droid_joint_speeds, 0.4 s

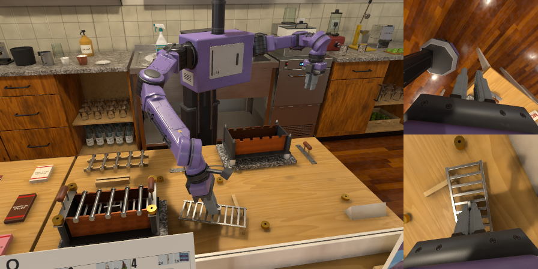R joints 85 50 75 50 97 71 -75, 646 -432 51, 23 25 -94, 74 -68 0, 6. L joints 107 88 84 131 -41 -121 -2, 370 331 213, 0 0 -100, 100 6 0, 18. Torso joints 750. Base. Camera 1112 -771 636, -73 47 -49, 54 84 0

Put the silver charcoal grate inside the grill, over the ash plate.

[0.34, 0.26, -0.08, 0.62, -0.23, 0.11, 0.33, 1.00, 0.00, 0.01, 0.00, 0.01, 0.00, 0.00, 0.00, 0.80, 0.000, 0.000, 0.000, 0.000]
